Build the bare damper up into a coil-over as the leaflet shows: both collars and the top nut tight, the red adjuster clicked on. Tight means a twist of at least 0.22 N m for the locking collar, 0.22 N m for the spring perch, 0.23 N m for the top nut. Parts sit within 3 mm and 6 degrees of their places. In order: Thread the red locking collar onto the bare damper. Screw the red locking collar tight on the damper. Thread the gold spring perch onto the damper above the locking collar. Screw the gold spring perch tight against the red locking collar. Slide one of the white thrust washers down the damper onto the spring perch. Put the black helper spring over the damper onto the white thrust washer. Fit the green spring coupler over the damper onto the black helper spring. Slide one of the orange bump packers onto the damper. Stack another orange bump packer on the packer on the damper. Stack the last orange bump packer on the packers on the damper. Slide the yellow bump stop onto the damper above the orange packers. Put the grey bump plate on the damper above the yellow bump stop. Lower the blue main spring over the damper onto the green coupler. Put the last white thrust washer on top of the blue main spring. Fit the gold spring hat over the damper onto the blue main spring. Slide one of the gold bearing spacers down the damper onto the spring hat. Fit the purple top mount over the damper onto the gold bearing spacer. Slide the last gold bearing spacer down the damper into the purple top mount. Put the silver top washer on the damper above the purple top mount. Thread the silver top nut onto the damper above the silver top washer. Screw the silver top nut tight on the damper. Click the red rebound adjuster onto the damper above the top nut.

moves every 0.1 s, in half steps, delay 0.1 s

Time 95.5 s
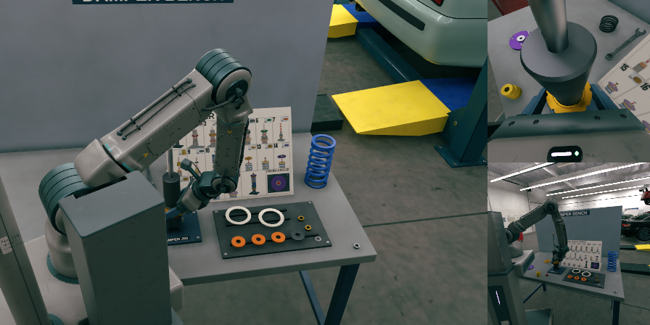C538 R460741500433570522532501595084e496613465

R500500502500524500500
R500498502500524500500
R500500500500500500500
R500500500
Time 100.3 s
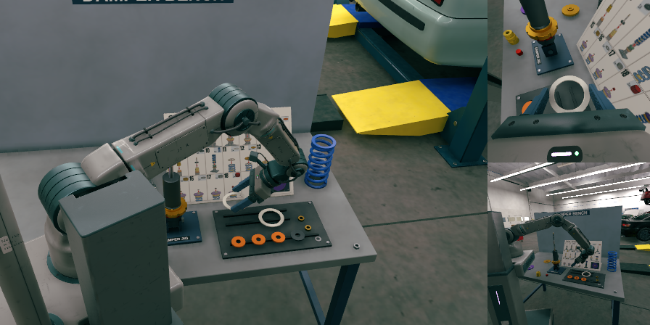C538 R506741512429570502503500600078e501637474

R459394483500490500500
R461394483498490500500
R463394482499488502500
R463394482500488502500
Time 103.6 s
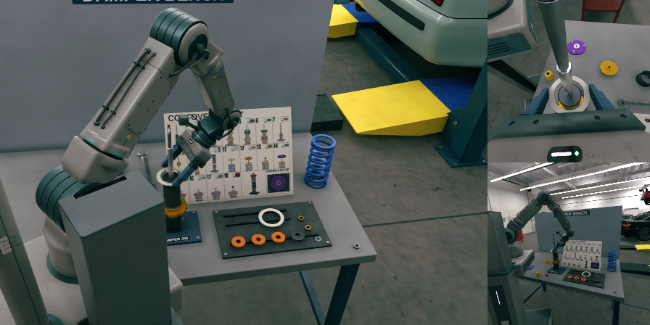C538 R460711498436570468455500589078e474597473

R500584500
R500582500
R500570500
R500552500
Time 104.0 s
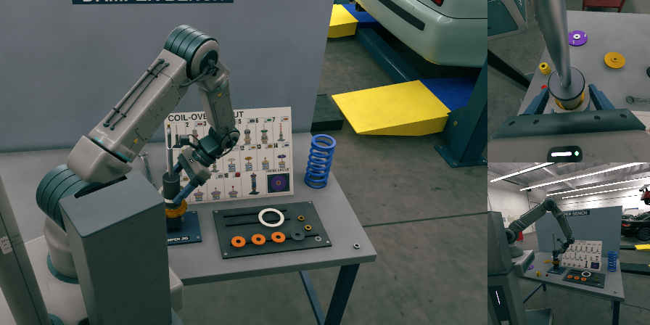C538 R460730498436570468455500589078e480611482

R500534500e514526507
R500524500
hold
hold
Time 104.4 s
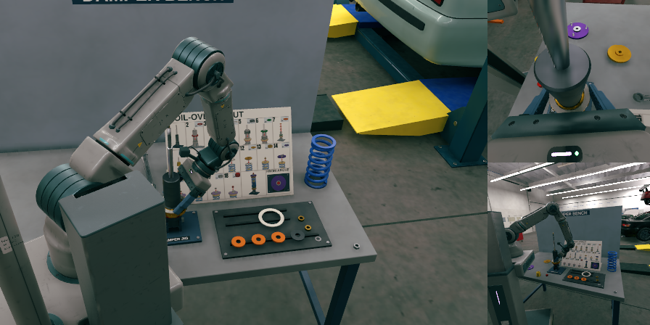C538 R460737498436570468455500589078e482615483

hold
R500500500
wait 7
R500500500500500500518
hold
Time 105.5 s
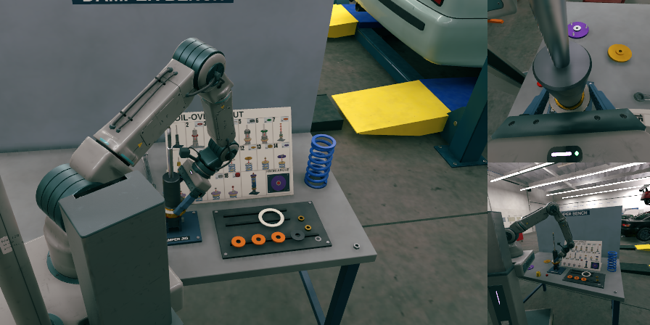C538 R460737498436570468455500589078e482615483

hold
hold
R502496501
R516478508
R529456518500498498500
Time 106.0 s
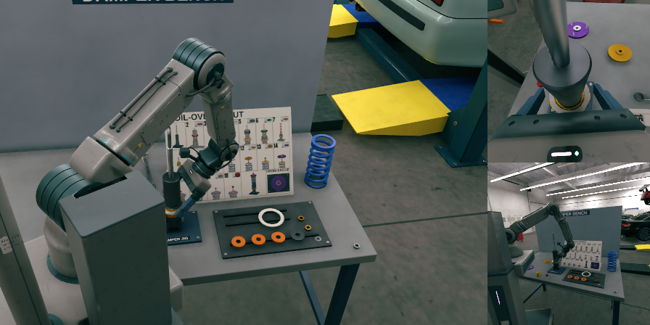C538 R460736499436570468455500589096e482614482

R536434528500490498500
R529424534500478500500
R509428537500462500500
R486436536500448500500
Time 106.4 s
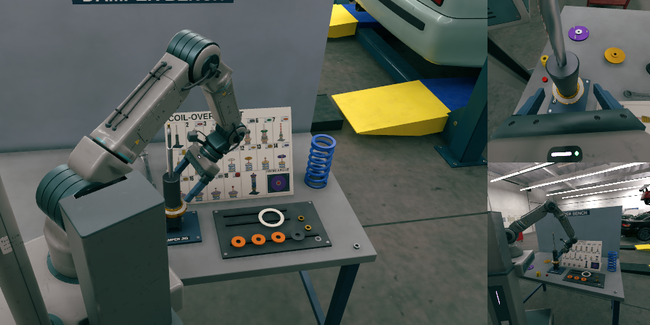C538 R466724504439570463449500586096e478609482

R470442538502442500500
R468446537502442500500
R464454538503442497500
R458462539505442497490
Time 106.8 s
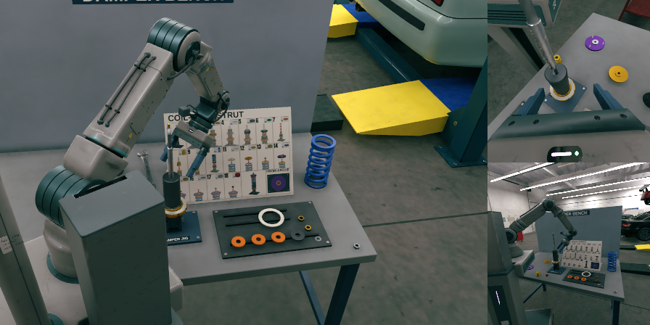C538 R462712511458571444420500560096e467606487

R450472541507444496500e445490519
R446484540511444495500
R436498542516446496500
R426510543518446498500
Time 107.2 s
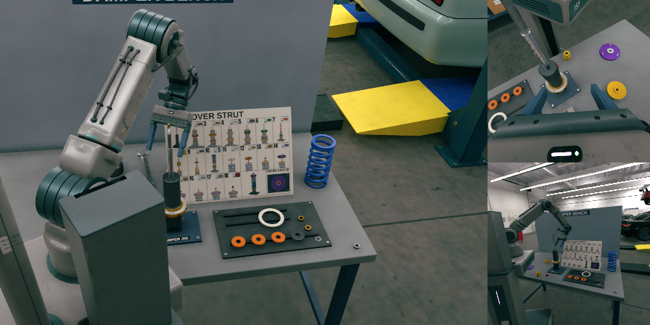C538 R451706521489576436402500517086e451602492

R420522542520448499500
R416532545521450503500
R415540547517450504500
R418546551513446503500
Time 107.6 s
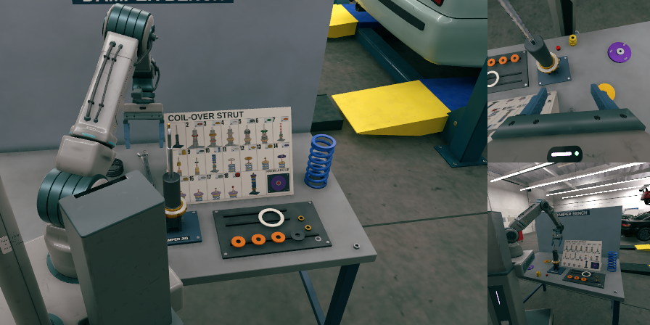C538 R434711530510585448402499480086e439604496

R423550556507444502500
R430552558502444501500e444562540
R436554561497444497500e442574541
R445554561492444492500
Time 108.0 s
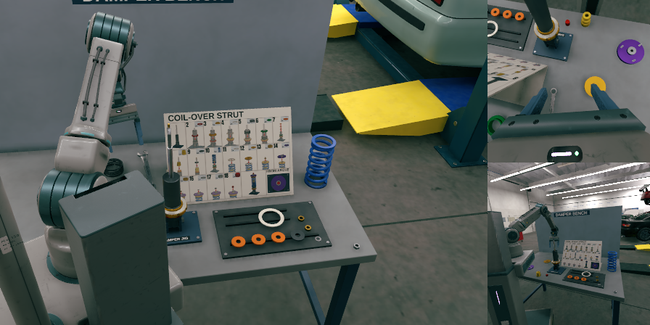C538 R420720541526587457415499447086e429612502

R449552560489446488500
R453552561488446484500
R455552560489446482500
R457554560491446481500
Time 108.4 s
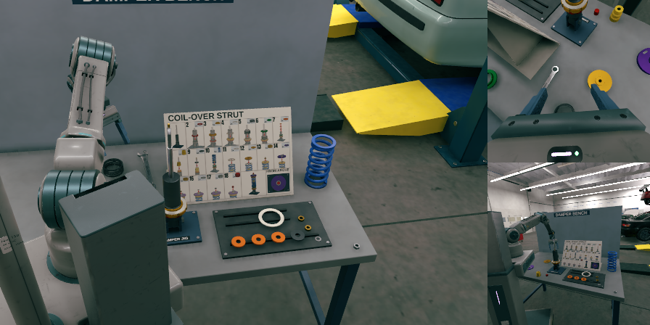C538 R409731553547581466442499418086e414631509

R461558559493448481500
R468562553496454482500
R485562532497468486500
R501554514501484494500
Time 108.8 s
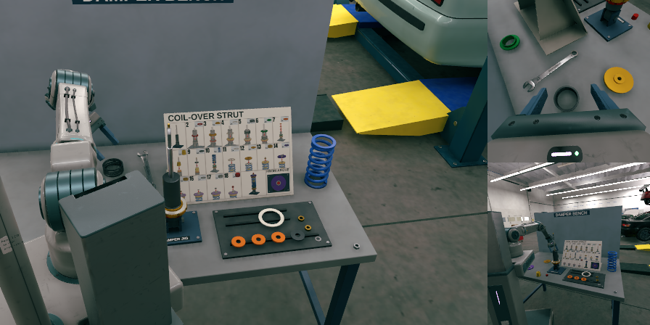C538 R400745566568571484478499402086e395658509

R509532504
hold
hold
R500500500
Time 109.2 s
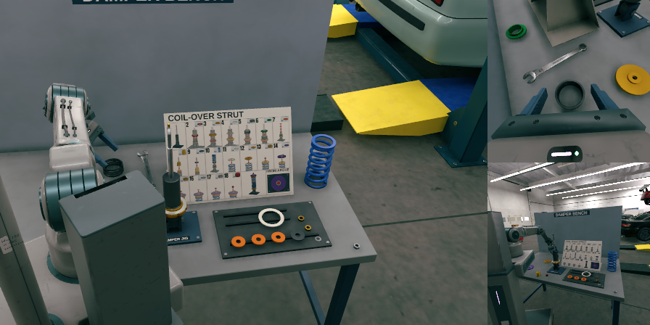C538 R401750567570570487482499402086e395661509

R506514501
R512528497
R512536497
R506534499
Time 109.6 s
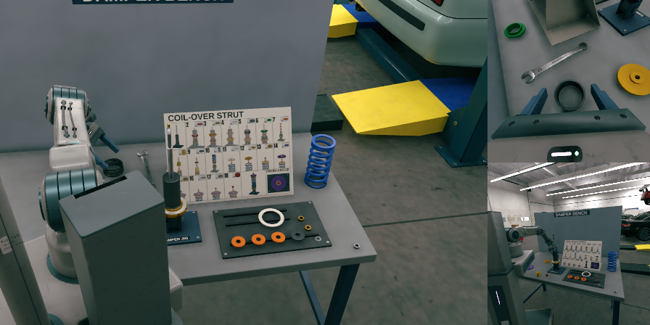C538 R403754567570570487482499402086e395664509

R502532500
R500526500
R500516500
R500506500
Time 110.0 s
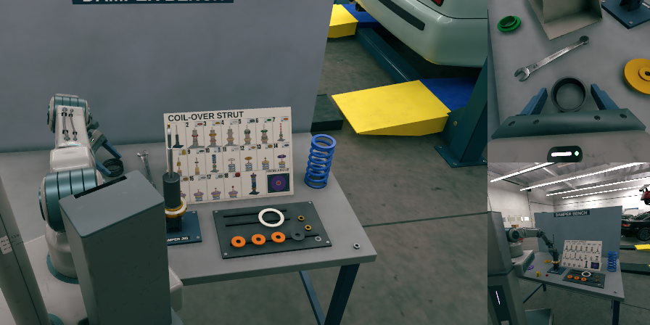C538 R403760567570570487482499402086e395670508

hold
R500500500500500500478
hold
hold
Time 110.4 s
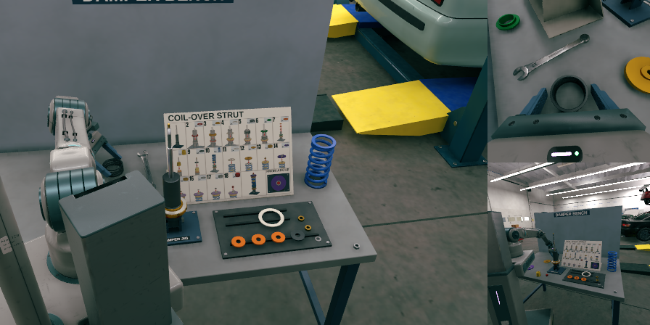C538 R403761567570570487482499402069e395671508

hold
R500496500
R501472498500500500493
R507444494
R520420479
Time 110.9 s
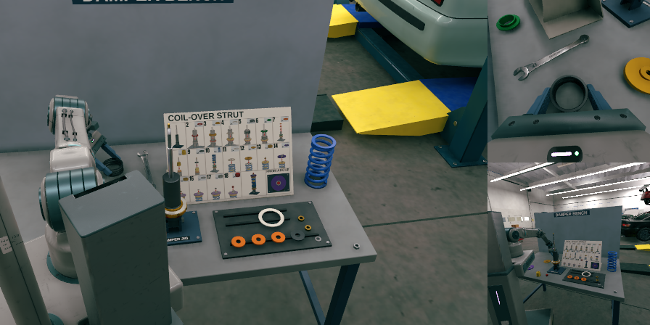C538 R403757566570570487482500402070e396663509

R534410461e537366508
R545408448e547360497
R550412443e544372487
R548414441
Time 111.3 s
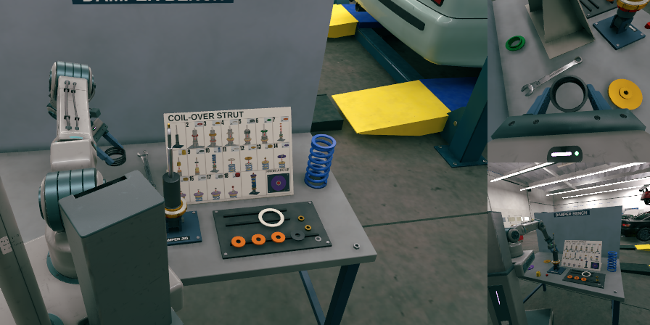C538 R409742560570571488482500402070e402641509

R548414443
R548412443
R547410446
R545408446
